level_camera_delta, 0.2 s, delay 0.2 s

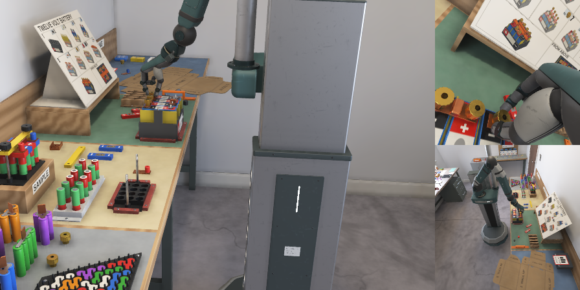R -206 478 1649, 0 100 0, -92 0 39, 6, tips 14 33 124, 16 63 125, 7 45 70. Base. Camera 1431, 1 37 93, 100 -4 0

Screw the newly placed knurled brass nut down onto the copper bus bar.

R501500500500500500507t502496500i499505500m500500499 B500500500
